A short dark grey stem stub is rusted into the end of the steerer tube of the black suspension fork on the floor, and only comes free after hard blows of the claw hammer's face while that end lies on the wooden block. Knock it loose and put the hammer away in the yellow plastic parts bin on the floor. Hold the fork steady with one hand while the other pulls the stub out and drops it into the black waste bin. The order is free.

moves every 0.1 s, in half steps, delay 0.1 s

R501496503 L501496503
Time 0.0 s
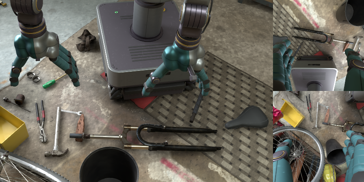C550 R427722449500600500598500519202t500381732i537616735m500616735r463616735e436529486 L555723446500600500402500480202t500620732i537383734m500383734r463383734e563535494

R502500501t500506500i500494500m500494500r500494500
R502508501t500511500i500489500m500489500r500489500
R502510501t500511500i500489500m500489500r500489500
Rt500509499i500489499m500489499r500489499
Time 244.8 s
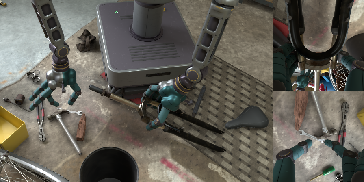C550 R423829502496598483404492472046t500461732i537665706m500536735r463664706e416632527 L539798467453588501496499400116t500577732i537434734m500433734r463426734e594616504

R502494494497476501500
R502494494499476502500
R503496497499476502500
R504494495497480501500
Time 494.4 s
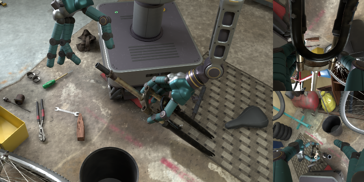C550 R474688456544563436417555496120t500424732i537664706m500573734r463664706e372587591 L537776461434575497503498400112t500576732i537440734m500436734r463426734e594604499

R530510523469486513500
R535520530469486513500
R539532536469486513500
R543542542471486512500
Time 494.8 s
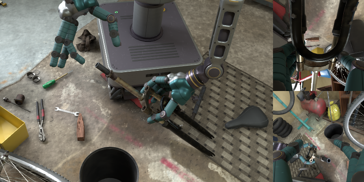C550 R479690459546552428413542475120t500424732i537664706m500573734r463664707e378603606 L537776461434575497503498400112t500576732i537440734m500436734r463426734e594604499

R546548545471486512500
R546550547474486511500
R541548543478488511500
R535538536482490508500
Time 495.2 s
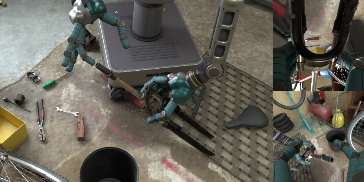C550 R488700467550540423413526458120t500424732i537664706m500573734r463664707e390621622 L537776461434575497503498400112t500576732i537440734m500436734r463426734e594604499

R527528528486492507500
R519522523491494505500
R510510513497496503500
hold
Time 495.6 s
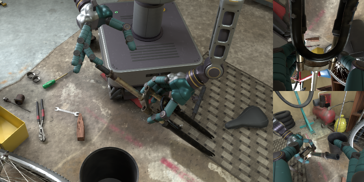C550 R494706473552533421415516450120t500424732i537664706m500573734r463664707e400630630 L537776461434575497503498400112t500576732i537440734m500436734r463426734e594604499

hold
R504498502
R513504501
R523512501
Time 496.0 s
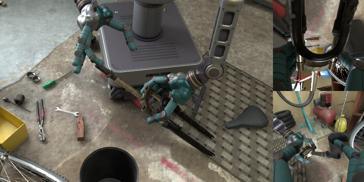C550 R495707474553533422415515450120t500424732i537664706m500573734r463664707e400630630 L537776461434575497503498400112t500576732i537440734m500436734r463426734e594604499

R528518501
R527518502
R523514503
R518510503
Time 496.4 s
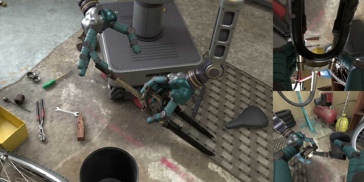C550 R500711474553533422415515449120t500424732i537664706m500573734r463664707e404635629 L537776461434575497503498400112t500576732i537440734m500436734r463426734e594604499

R510504502
hold
hold
hold
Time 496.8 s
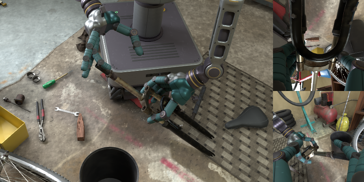C550 R502713474553533422415516450120t500424732i537664706m500573734r463664707e406637630 L537776461434575497503498400112t500576732i537440734m500436734r463426734e594604499

hold
R511504500
R522512498
R529518499
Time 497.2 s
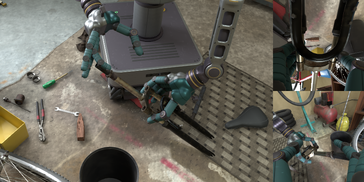C550 R502713474553533422415516449120t500424732i537664706m500573734r463664707e405637629 L537776461434575497503498400112t500576732i537440734m500436734r463426734e594604499

R524518499
R524516499r500502498
R526514500
R524514499r500502498
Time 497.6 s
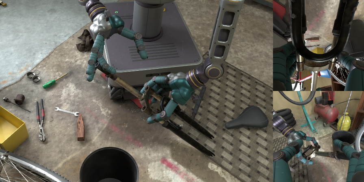C550 R508718473553533422415516449120t500424732i537664706m500573734r463665706e410642628 L537776461434575497503498400112t500576732i537440734m500436734r463426734e594604499

R520512499
R513506501
hold
R501496503
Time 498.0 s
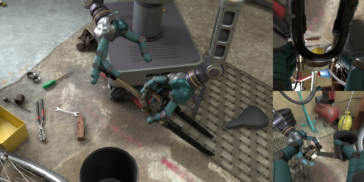C550 R512721473553533422415516450120t500424732i537664706m500573734r463665706e414646628 L537776461434575497503498400112t500576732i537440734m500436734r463426734e594604499

hold
hold
Rt500494500m500506500
Rt500490500m500510500r500501498
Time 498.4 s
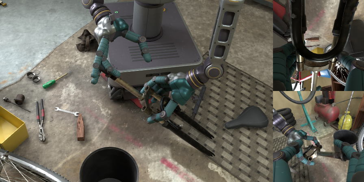C550 R512721473553533422415516450120t500424732i537664706m500573734r463665706e413646628 L537776461434575497503498400112t500576732i537440734m500436734r463426734e594604499

hold
Rm500507500r500500498
Rr500501498
R502496501m500507499r500501497
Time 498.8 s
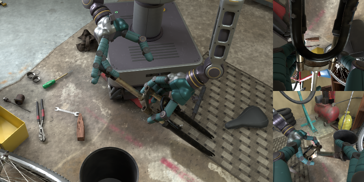C550 R512721473553533422415516450135t500415732i537664706m500579735r463664707e413646628 L537776461434575497503498400112t500576732i537440734m500436734r463426734e594604499

Rm500508499r500503496
Rr500504495
Rm500509499r500505493
Rr500506492
Rt500496500m500513498r500505494
Rt500490500m500519497r500506493
Rt500490500m500520497r500506492
Rm500520497r500507491
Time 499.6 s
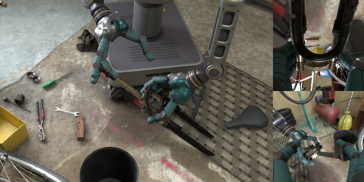C550 R512721473553533422415516450145t500412732i537664706m500585735r463667704e414646628 L537776461434575497503498400112t500576732i537440734m500436734r463426734e594604499

Rm500517497r500508490
Rr500507490
R497496501r500507491
Rm500510497r500506492
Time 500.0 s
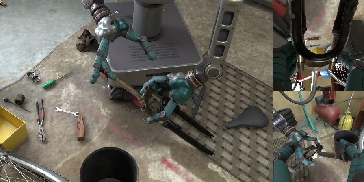C550 R512721473553533422415516449162t500405732i537664706m500596735r463672699e414646627 L537776462434575497503499400112t500576732i537440734m500436734r463426734e593604499

Rt500493500m500515496r500505492
Rt500492500m500516496
R496496500m500516496r500505493
R496496500
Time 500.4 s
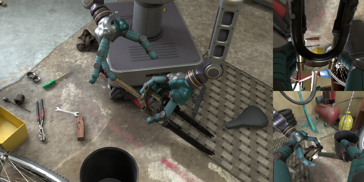C550 R513720473553532422416517449174t500399732i537664706m500602734r463674697e414646627 L537776462434575497503499400112t500576732i537440734m500436734r463426734e593604499

Rr500504494
Rm500511496r500503494
Rt500495500m500515496r500503495
R496496500t500492500m500518496r500503495
Rm500518496r500503495
Rr500503495
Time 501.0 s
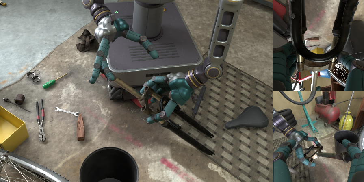C550 R513720472553532422415517449186t500393732i537664706m500607734r463674697e414646627 L537776462434575497503499400112t500576732i537440734m500436734r463426734e593604499

Rr500502496
Rr500502496
Rm500510495r500502496
Rm500509495r500502496
Rr500501497
Rm500510495r500501497
Rr500501497
Rr500501497
Rr500501497
R497496501500500504500r500501497
R497498503501498507500r500501497
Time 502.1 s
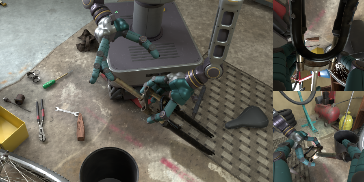C550 R513720472553532422415517449189t500389732i537664706m500607735r463673697e414646627 L537776461434575497503499400112t500576732i537440734m500436734r463426734e593604499

R497502503503498510500r500501497
R497506503503496514500r500501497
R498508506504496517500r500501497
R498508506506496518500r500501497
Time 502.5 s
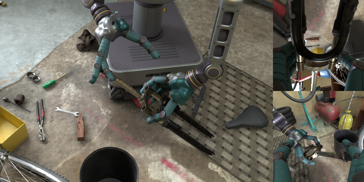C550 R513721473553536423415514449189t500389732i537664706m500607735r463673698e411645625 L537776462434575497503499400112t500576732i537440734m500436734r463426734e593604499

R496510505507496516500m500513495r500501497
R496508505507494516500r500501497
R496506505505496515500r500501497
R496502505r500501497
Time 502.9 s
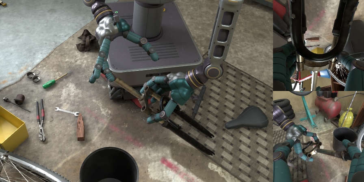C550 R513724474552542426416509447189t500390732i537664706m500607735r463673698e406642620 L537776462434575497503499400112t500576732i537440734m500436734r463426734e593604499

R497502503501498507500r500501497
R495500502m500514495r500501497
Rr500501497
Rr500501497
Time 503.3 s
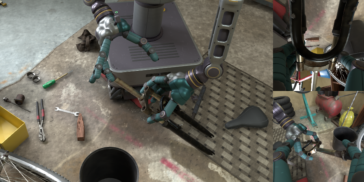C550 R513724474552544427416508446189t500390732i537664706m500607735r463673698e405641618 L537776462434575497504499400112t500576732i537440734m500436734r463426734e594604499

Rr500501497
Rr500501497
Rr500501497
Rr500501497
R495498502r500501497
R492496503r500501497
R490494504r500501497
R486490503r500501497
R481488503r500501497
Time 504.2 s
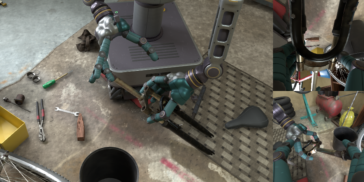C550 R512724474552544427417509445189t500390732i537664706m500607735r463673698e404641618 L537776462434575497504499400112t500576732i537440734m500436734r463426734e594604499

R480488502
R481490503r500502496
R484492502m500517493r500503495
Rm500518493r500504494
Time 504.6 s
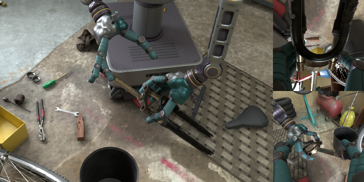C550 R511723474554543428417510445187t500390732i537664706m500604736r463671700e402638617 L536775462434575497504499400112t500576732i537439734m500436734r463426734e593603498

Rr500504494
Rm500520492r500505493
Rr500505493
Rm500521491r500505492
Rm500521491r500506492
Rm500522491r500506492
Rm500522491r500506492
R485498505501500518500m500522491r500505492
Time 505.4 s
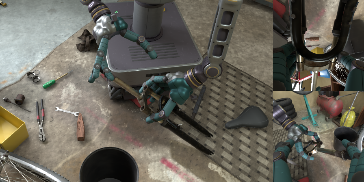C550 R511722474554543428418511445188t500390732i537664706m500605735r463672699e401638617 L536775462434575497504499400112t500576732i537439734m500436734r463426734e593603498

R484504507504498523500m500522491
R484506507505498526500m500522491r500505493
R482506506504498528500r500505493e478484469
R482502508503498525500r500504493e479484472
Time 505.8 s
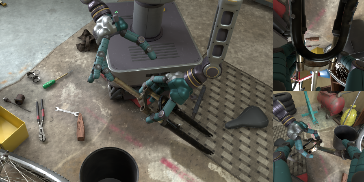C550 R511724475553548430418507443189t500390732i537664706m500607735r463673697e398635612 L536775462434575497504499400112t500576732i537439734m500436734r463426734e593603498

R480500507503500525500m500522490r500504494
R476496505r500504494
R474492505m500523490r500504494
R472492504r500504494
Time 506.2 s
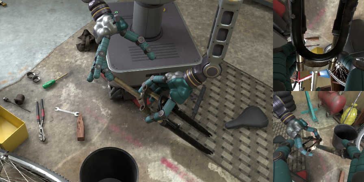C550 R510725476553551432419505441187t500390732i537664706m500605735r463673697e396634609 L535775462434575496504499400111t500575732i537439734m500436734r463426734e593603498

R472492504501502520500m500526490r500504494
R475492503m500526489r500503494
Rm500527489r500504494
Rm500528488r500503494
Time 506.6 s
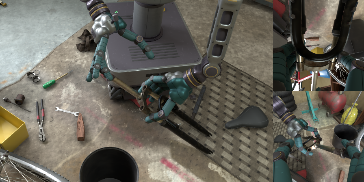C550 R509724476553552433420506441187t500390732i537664706m500604736r463673698e394631608 L535775462434575497504499400112t500575732i537439734m500436734r463426734e593603498

hold
Rm500528488r500504494
Rm500528488r500504494
Rr500504494
Rr500504494
Rm500527488r500504494
R487496501499504513500r500504494
R492494499497506507500m500528487r500504494
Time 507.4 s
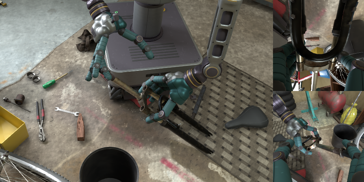C550 R509724476552552433420504441189t500390732i537664706m500607735r463673698e393631608 L535775462434575497504500400112t500575732i537439734m500436734r463426734e593603498

R496494494495508502500t500502500m500508497r500494506
R500492494492510499500t500505501i500498502m500495501r500490510
R502492494493510497500t500510502i500490508m500485503r500486514
R509490495492510493500t500517503i500490508m500478503r500485513
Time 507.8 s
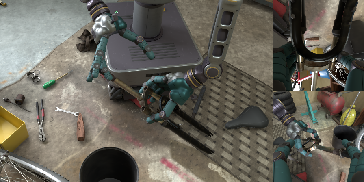C550 R509723475553548430418507443183t500391732i537664707m500602736r463670701e397635613 L536776461435576497504500400112t500576732i537439734m500436734r463426734e593603498

R511490494494508489500t500516503i500490508m500482502r500486512
R513492495492506488500t500517502i500490507m500479501r500489509
R512494496493506491500t500515501i500490507m500483500r500490508
R514498497496504494500t500511499i500489507m500490498r500490508
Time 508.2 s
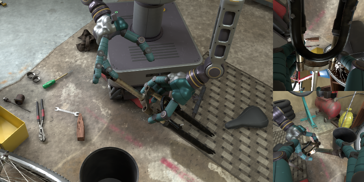C550 R511722473552540425416511447143t500408735i537652716m500579739r463655714e406641622 L538776461434575497504499400111t500575732i537439734m500436734r463426734e594603498

Rt500487496i500515489m500525495r500512490
R509496499498500499500i500517488m500529496r500515487
R506498502500498500500t500492497i500517487m500517497r500517485
R503500503501498503500t500495498m500508498r500507493
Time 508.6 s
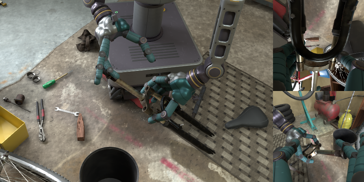C550 R513722473552537423415513449154t500406733i537658712m500588736r463661710e411645625 L538776461434575497504499400111t500575732i537439734m500436734r463426734e594603498

R499500502501496507500t500498500i500503497m500502499r500507493
R499502502503496510500t500491500m500510499r500506494
R498502504503496510500t500499500m500503499
R498502506503496510500t500496500m500508499r500502497
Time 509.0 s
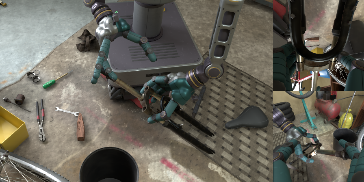C550 R513723473552540424415511448165t500401732i537664707m500595735r463670701e409644623 L537776461434575497504499400111t500575732i537439734m500436734r463426734e594604498

R498500504501496507500t500493500m500512499r500500499
Rt500490501m500520499r500499501
Rt500485500m500522498r500499501
R501498503t500491501m500525496r500498501
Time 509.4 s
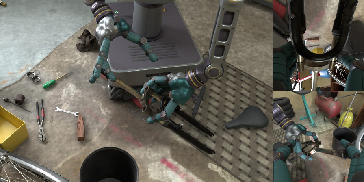C550 R512724473551543426416508446180t500393732i537664706m500602736r463671700e406642620 L537776461434575497504499400111t500576732i537439734m500436734r463426734e594604498

Rt500494500m500524493r500497502
Rt500497501m500520493r500496503
Rt500496499m500517492r500496503
R500496500502500501500r500495503
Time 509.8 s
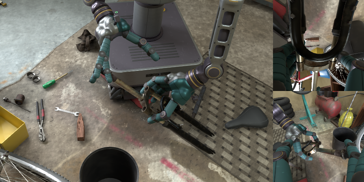C550 R512724474551543426416508446202t500384733i537664706m500617736r463670700e406642620 L537776461434575497504499400111t500576732i537439734m500436734r463426734e594604498

hold
Rr500496502
R501498503m500517491r500497501
R503502503502496505500r500498501
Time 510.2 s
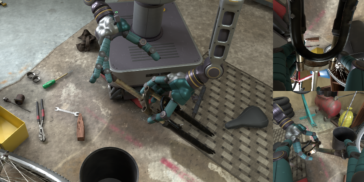C550 R512724474551543426416508447202t500381732i537664706m500616737r463670701e406642620 L537776461434575497504499400111t500576732i537439734m500436734r463426734e594604498

R502506505504496510500m500517490r500498500
R501510507507494516500m500518490r500499500
R501510509508492518500m500519490r500499500
R499512508508492518500m500520490r500499500
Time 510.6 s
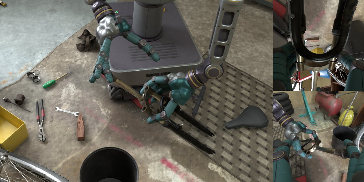C550 R513726474550548428417504445202t500381732i537664706m500614736r463671700e403640616 L537776461434575497504499400111t500576732i537439734m500436734r463426734e594604498

R497514507510492519500m500521490r500499500
R496514509511492522500
R496514509510492523500m500520490r500498501
R497510507509494521500m500520490r500498501
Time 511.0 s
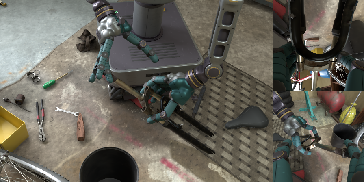C550 R512728476549554431419500442202t500381732i537664706m500615735r463672698e398637609 L537776461435575497504499400111t500575732i537439734m500436734r463426734e594604498

R496508505r500498501
Rm500520490
R497506503510496519500r500497501
Rm500521490
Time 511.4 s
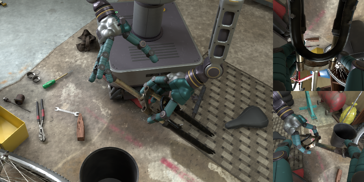C550 R512729476549554432419499441202t500381732i537664706m500616735r463673698e398637608 L537776462434575496504499400111t500575732i537439734m500436734r463426734e594604499

hold
Rr500497502
Rr500497502
R497506503510496519500r500497502
Rm500520491r500497502
Rr500496502
hold
R496500500507498514500m500518491r500496502
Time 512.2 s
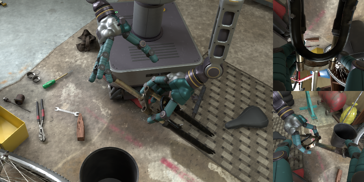C550 R512729476549554432419499441202t500381732i537664706m500618734r463673697e398636608 L537776462435576496504499400111t500575732i537439734m500436734r463426734e594604499

R494496500506500511500m500517491r500496503
R489494500r500496503
R487490501507498514500m500517491r500496502
R484488502r500497502
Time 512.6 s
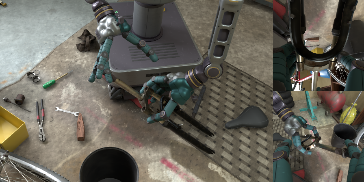C550 R512728476550553431419501442202t500380732i537664706m500617735r463672698e398636609 L537776462434575496504499400111t500575732i537439734m500436734r463426734e594604498

R481490503r500498501
R481488503
R481488503502500516500r500499499
Rm500523489r500500498
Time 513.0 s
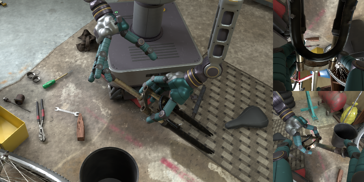C550 R511726477551554433419502441202t500380732i537664706m500613736r463670700e395633607 L536775462434575496504499400111t500575732i537439734m500436734r463426734e594603498

Rm500524488r500501497
Rm500525488r500502497
Rm500526487r500502496
Rm500527487r500503495
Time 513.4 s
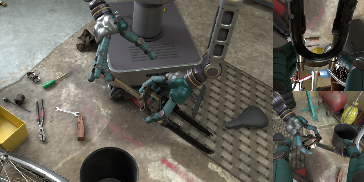C550 R510726477552554433420503440202t500380732i537664706m500613736r463670701e394632606 L536775462434575496504499400111t500575732i537439734m500436734r463426734e594603498

Rr500503495
Rm500528486r500504494
Rr500504494
Rm500528486r500504494
R482494501r500504494
R478492502502502520500m500528485r500504494
R475490503r500504494
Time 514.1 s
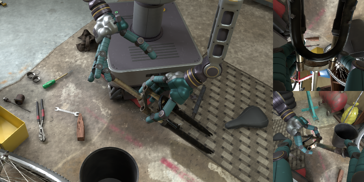C550 R510726477552554434420503440202t500381732i537664706m500616735r463671699e394632606 L535775462434575496504499400111t500575732i537439734m500436734r463426734e593603498

R473488502r500504493
R472488504500502522500r500505493
R472488504m500529485r500505493
Rr500506492
